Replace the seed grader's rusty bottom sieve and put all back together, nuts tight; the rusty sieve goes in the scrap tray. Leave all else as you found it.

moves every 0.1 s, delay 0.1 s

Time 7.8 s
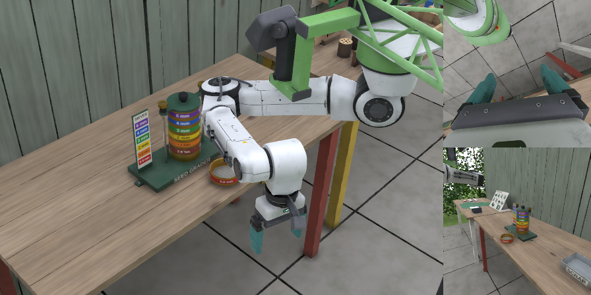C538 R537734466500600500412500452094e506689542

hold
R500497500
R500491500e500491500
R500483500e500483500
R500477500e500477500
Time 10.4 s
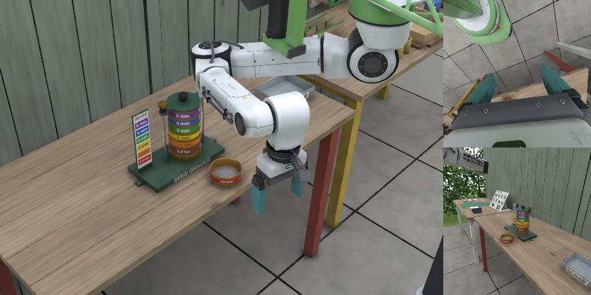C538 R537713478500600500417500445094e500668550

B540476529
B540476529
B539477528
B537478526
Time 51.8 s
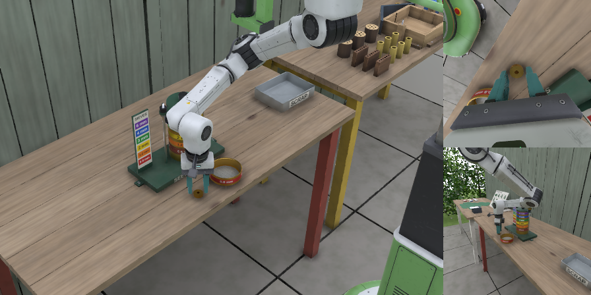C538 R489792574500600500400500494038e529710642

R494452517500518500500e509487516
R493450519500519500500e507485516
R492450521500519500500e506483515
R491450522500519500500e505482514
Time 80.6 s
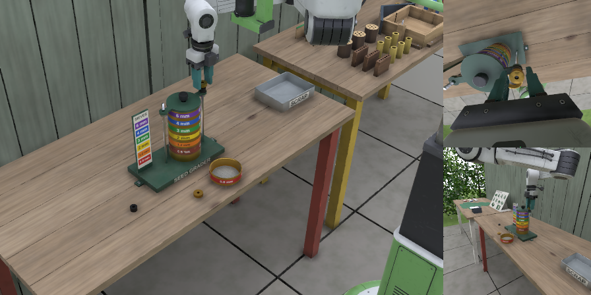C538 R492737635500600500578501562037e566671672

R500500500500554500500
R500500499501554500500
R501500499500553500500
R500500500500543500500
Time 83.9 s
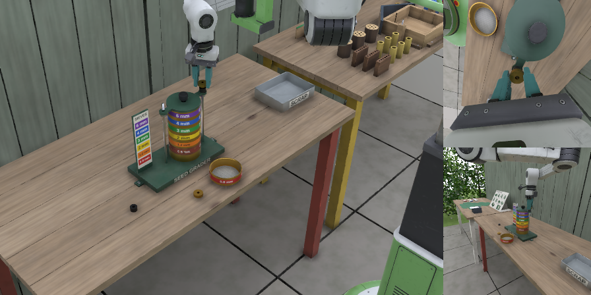C538 R492737635500600500400500510029e563661673

R500499501500445500500
R500499501500446500500
R500499501500446500500
R500499501500447500500
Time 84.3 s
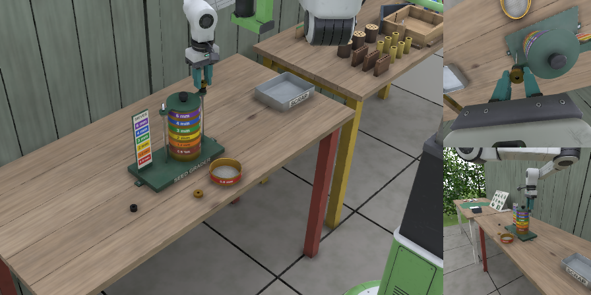C538 R492737635500600500425500434029e562657673

R500499501500456500500e500498500
R500499500500468500510
R500499500500483500509
hold
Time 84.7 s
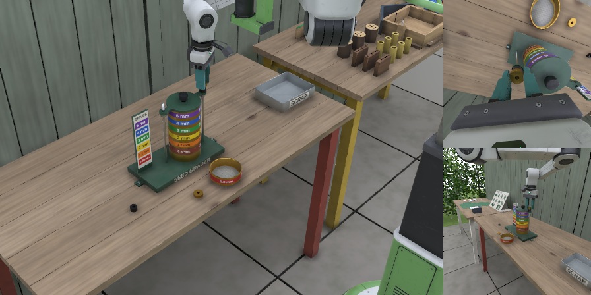C538 R492737635500600500473500404029e562656673

hold
hold
R500500500
R500500500500504500500
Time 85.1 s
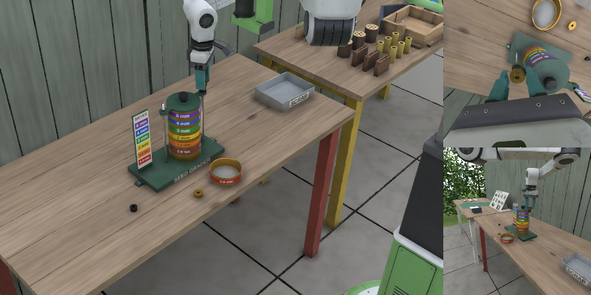C538 R492737635500600500475500403038e562656673

R500500500500522500500
R500500500500543500500
R500500500500552500500
R500499500500554500500e502507500
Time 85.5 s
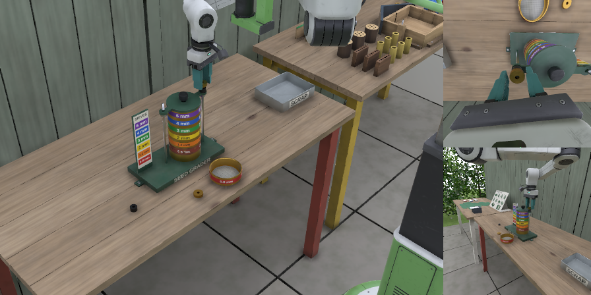C538 R492737635500600500437500423038e562656673

R500499500500554500500
R500500500500554500500
R501500500500554500500
R501500500500555500500e503507500
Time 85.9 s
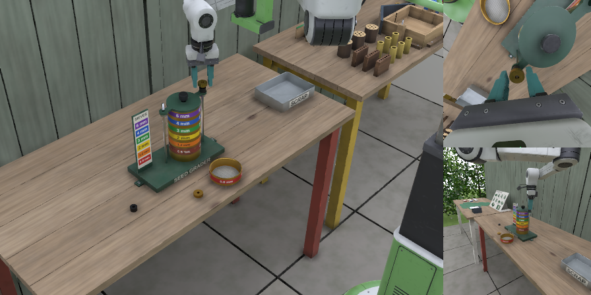C538 R492737635500600500400500492038e563659673

R500500500500555500500
R500500500500554500500
R500499500500554500500e502510499
R500499499500554500500
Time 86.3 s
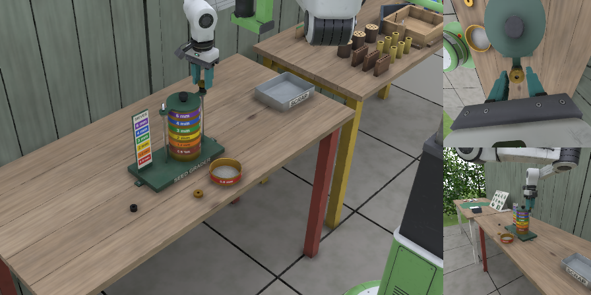C538 R492737635500600500426500568038e564662673

R500500499500554500500
R500500500501554500500
R500500500501554500500
R500500499500554500500
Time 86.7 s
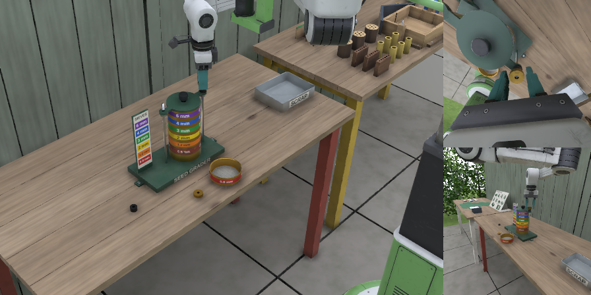C538 R492737635500600500499500600038e564666672

R500499500500554500500
R500499500500554500500e503512499
R501500500500554500500
R500500500500554500500
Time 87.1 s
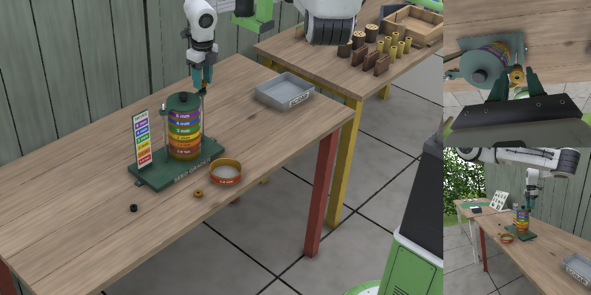C538 R492737635500600500572500570038e565670672

R500499500500554500500
R500500500500555500500
R500500500500555500500e502514497
R500500499500552500500
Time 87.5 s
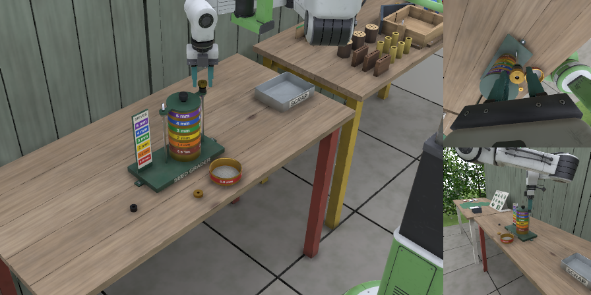C538 R492737635500600500600500495038e566674671

R500500500500543500500
R500500500500532500479
R501499500500518499500
R500499499500507500500
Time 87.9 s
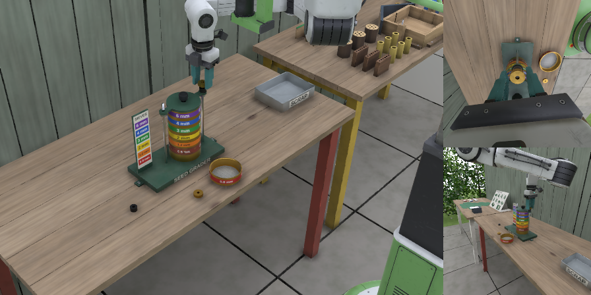C538 R492737635500600500581500442038e567679670

hold
R500500500500500500500
hold
hold
hold
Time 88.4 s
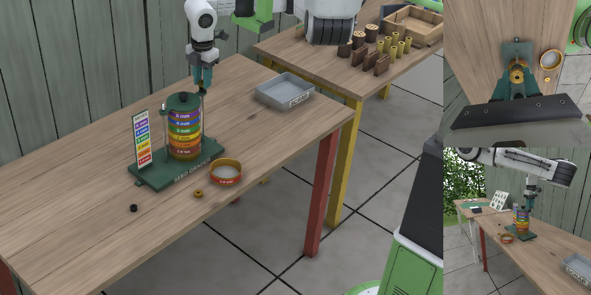C538 R492737635500600500579500439029e567679670

hold
R500500500500477500500
R500500500500455500500
R500500500500447500500
R500500500500446500500e498490502
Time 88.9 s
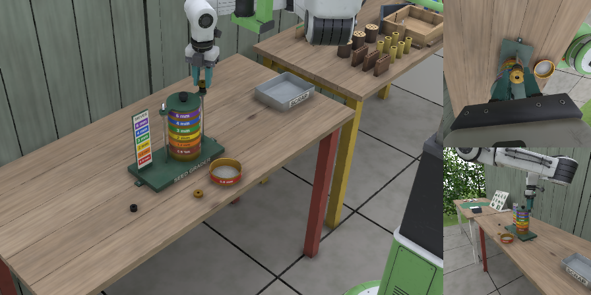C538 R492737635500600500597500478029e566677671

R500500500500446500500
R500500500500446500500
R500500500500446500500
R500500500500446500500
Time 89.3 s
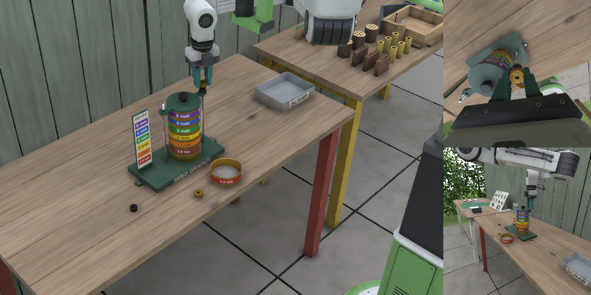C538 R492737635500600500583500555029e565672672

R500500500500446500500
R500500500500446500500
R500500500500446500500e499493501
R500500500500446500500
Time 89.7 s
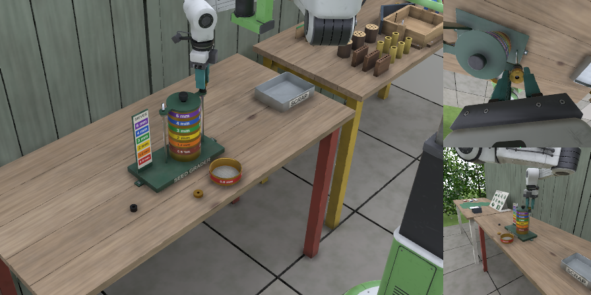C538 R492737635500600500517500598029e564667672

R500500500500446500500
R500500500500446500500
R500500500500446500500
R500500500500446500500
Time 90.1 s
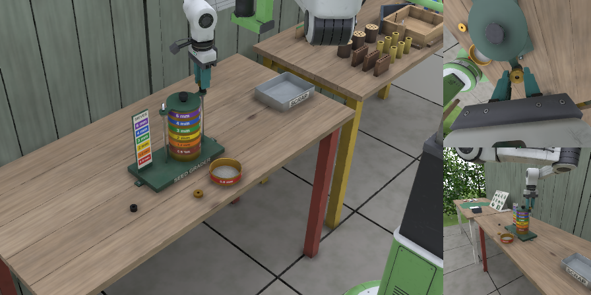C538 R492737635500600500441500581029e564663672

R500500500500446500500e501496501
R500500500500446500500
R500500500500446500500
R500500500500446500500
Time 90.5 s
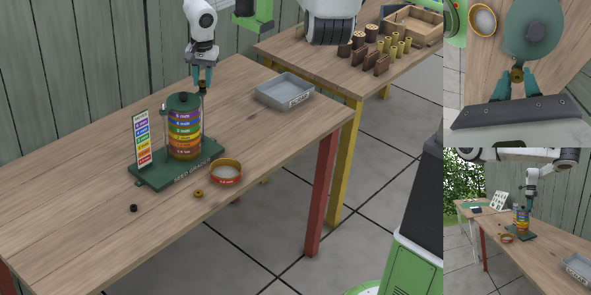C538 R492737635500600500401500513029e563660673

R500500500500446500500
R500500500500446500500
R500499500500446500500
R500498500500447500500e500498500
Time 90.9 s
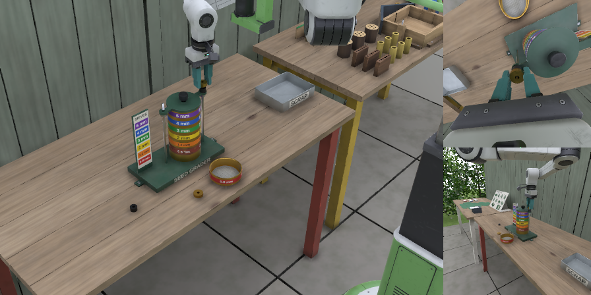C538 R492737635500600500422500437029e562657673

R500498500500454500500
R500497500500465500500
R500498500500480500500
hold
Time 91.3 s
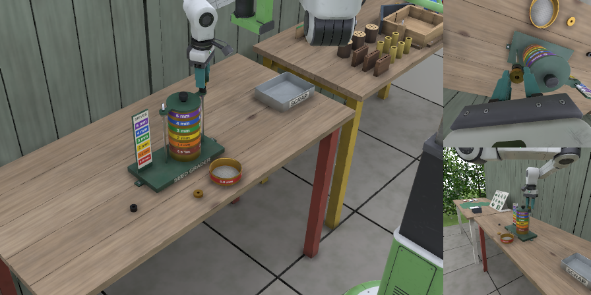C538 R491736635500600500473500404029e562656673

hold
hold
R500494500500501500500
R501488500
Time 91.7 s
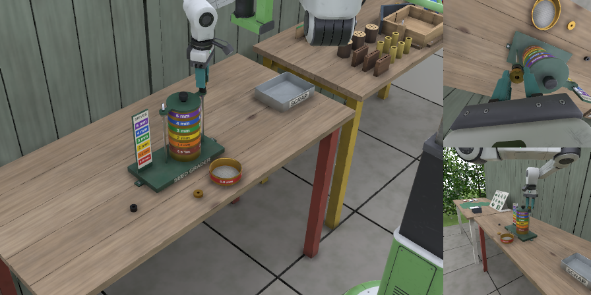C538 R492736635500600500475500403029e562656673

R505485501500502500500
R510486502500503500500
R515493503500503500500
R520503503500503500500
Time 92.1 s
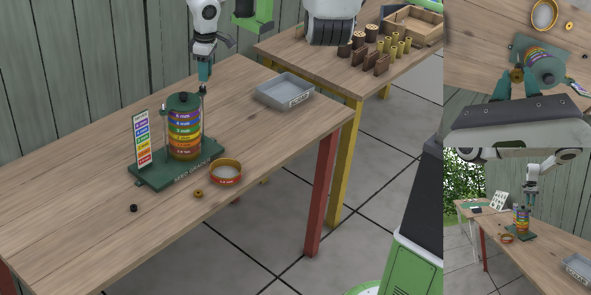C538 R494730636500600500472500404029e565652673

R523515504500503500500
R523525504500503500500
R522535504500504499500
R521541505500504500500
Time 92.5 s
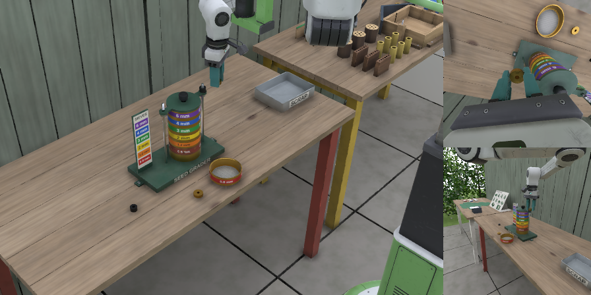C538 R504738638500600500467500406029e574654673

R521546505500504500500
R520548505500504500500e515530496
R517550505500504500500e514532495
R515551506500504500500e510531494
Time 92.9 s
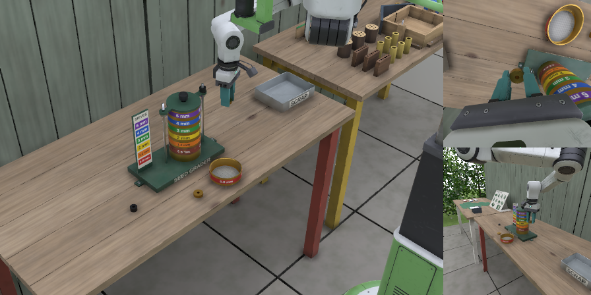C538 R513759640500600500461500408029e581666672

R514550506500505500500e508530493
R512548505500505500500e508530492
R510545504500505500500e506530491
R509542504501504500500
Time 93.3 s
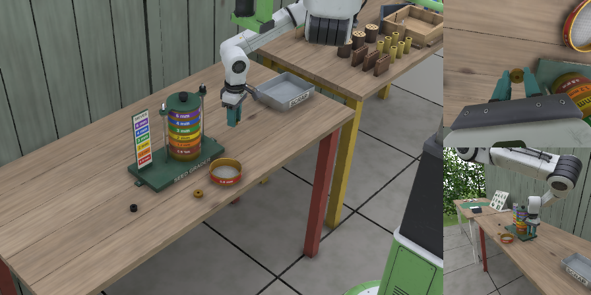C538 R518781642500600499455500411029e585679669

R507535504501504500500
R505527503500504500500
R502519501500504500500
R501512500500503500500
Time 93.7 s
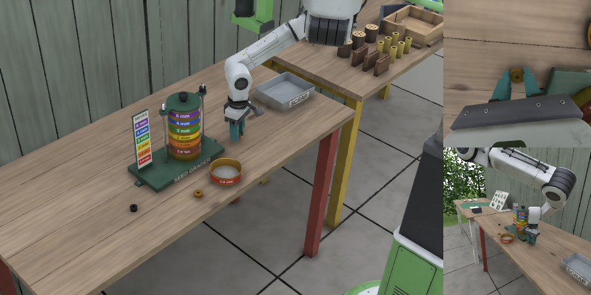C538 R521795644501600500449500414029e585689666

R500506500500502500500
R500503500
R500501500500501501500
hold
